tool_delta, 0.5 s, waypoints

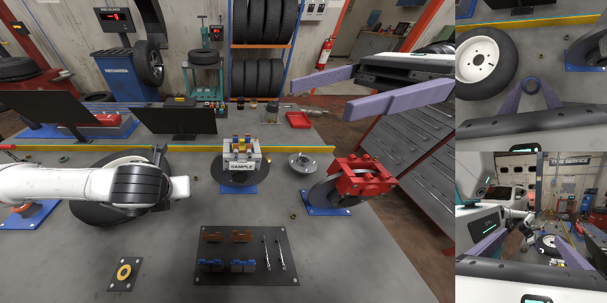R 147 99 239, -97 17 -18, -16 13 98, 128. L -168 417 259, -13 86 49, 98 5 17, 50. Base. Head 0 43. Camera 1366, 0 68 73, 100 0 0

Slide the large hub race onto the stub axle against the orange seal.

R500500500500500500500 L550310533541508456490 B500500500
